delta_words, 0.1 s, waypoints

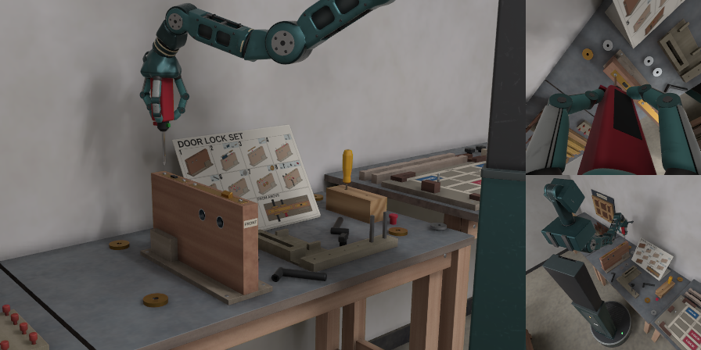R -248 232 1615, -3 100 1, 81 3 -58, 38, tips 0 -24 151, 27 16 151, -24 14 151. Base. Camera 592, 0 23 97, 100 0 0

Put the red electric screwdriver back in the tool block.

R left 1 up 5 near 1 tipaway 0 close 14t500540470i449473453m549472452 B500500500
